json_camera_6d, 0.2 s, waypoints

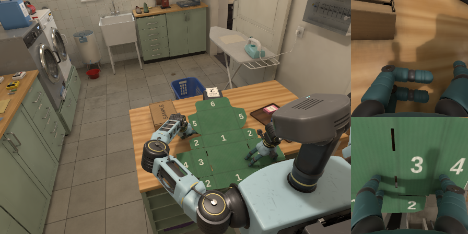R 419 202 1072, 3 64 77, 97 -20 13, 112, tips 19 -65 131, 19 67 131, -19 66 131, -19 -66 131. L 71 100 1239, 28 36 89, 93 -34 -15, 50, tips 19 88 118, 19 21 85, -19 21 85, -19 93 115. Base. Camera 1756, -8 -78 -62
{"right": {"position": [0.419, 0.202, 1.072], "rotation": [-0.233, -0.742, 0.629, 0.972, -0.196, 0.129], "gripper": 0.112, "thumb": [0.019, -0.065, 0.131], "index": [0.019, 0.067, 0.131], "middle": [-0.019, 0.066, 0.131], "ring": [-0.019, -0.066, 0.131]}, "left": {"position": [0.071, 0.100, 1.239], "rotation": [-0.248, -0.869, 0.429, 0.929, -0.339, -0.150], "gripper": 0.050, "thumb": [0.019, 0.088, 0.118], "index": [0.019, 0.021, 0.085], "middle": [-0.019, 0.021, 0.085], "ring": [-0.019, 0.093, 0.115]}, "base": [0.000, 0.000, 0.000]}

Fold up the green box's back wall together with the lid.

{"right": {"position": [0.417, 0.202, 1.077], "rotation": [-0.231, -0.594, 0.771, 0.970, -0.203, 0.133], "gripper": 0.112, "thumb": [0.019, -0.066, 0.131], "index": [0.019, 0.064, 0.132], "middle": [-0.019, 0.064, 0.132], "ring": [-0.019, -0.064, 0.132]}, "left": {"position": [0.074, 0.095, 1.241], "rotation": [-0.235, -0.886, 0.399, 0.940, -0.312, -0.138], "gripper": 0.052, "thumb": [0.019, 0.093, 0.114], "index": [0.019, 0.022, 0.085], "middle": [-0.019, 0.022, 0.085], "ring": [-0.019, 0.093, 0.114]}, "base": [0.000, 0.000, 0.000]}
